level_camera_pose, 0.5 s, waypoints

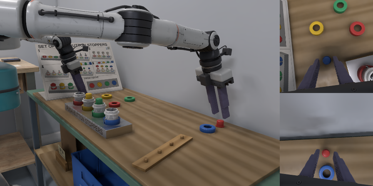R 284 278 826, 28 95 13, 42 0 -91, 42. L -265 288 1127, 27 95 16, 51 0 -86, 42. Base. Camera 344, 0 25 97, 100 0 0
R571570456528595513542500409042 L434572532527595516551500414042 B500500500

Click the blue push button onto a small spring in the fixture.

R571570456528595513541500409041 L434577532526595516552500414012
